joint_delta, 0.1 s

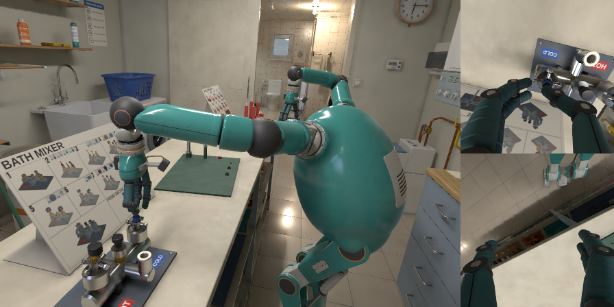R joints 138 93 -81 130 123 -96 -20, 344 -240 201, 0 -1 -100, 4 100 -1, 126, tips 0 -75 146, 12 74 147, -12 74 147. L joints 122 130 -98 66 -77 99 87, 241 737 142, 3 -6 -100, -58 81 -7, 15, tips 0 15 143, 12 -17 147, -12 -16 146. Torso joints 400. Base. Camera -308 1083 501, 58 -75 -33, -78 -63 5

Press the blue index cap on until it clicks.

R502495501497501498503500 L503496477488514489487505t500505504i500500500m500500500 B500500500
